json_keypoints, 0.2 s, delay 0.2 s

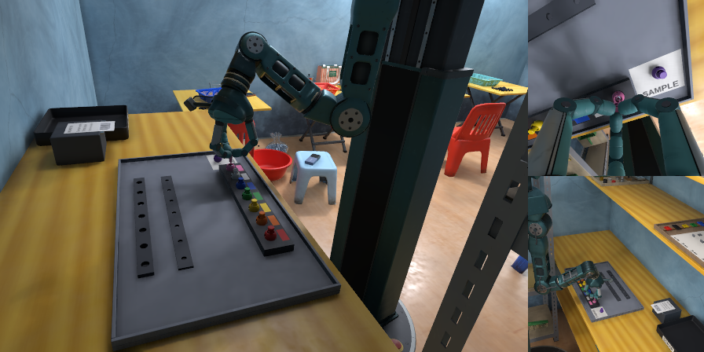R 327 -121 59, 1 0 -100, -91 -42 -1, 6, tips 0 -10 137, 11 6 137, -9 5 137. Base. Camera 671 536 394, -50 -74 -46, -84 54 5
{"arm": {"points": [326.2, -121.6, 178.5, 338.7, -115.7, 58.7, 315.4, -126.5, 58.4], "thumb": [0.0, -10.2, 136.8], "index": [10.7, 6.2, 136.9], "middle": [-9.4, 5.4, 137.1]}, "base": [0.0, 0.0, 0.000]}

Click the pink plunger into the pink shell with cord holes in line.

{"arm": {"points": [325.1, -123.8, 171.8, 339.1, -117.3, 51.9, 312.6, -129.6, 51.7], "thumb": [0.0, 7.6, 121.4], "index": [-13.2, -7.8, 112.7], "middle": [14.5, -8.5, 112.0]}, "base": [-0.1, 0.0, 0.000]}
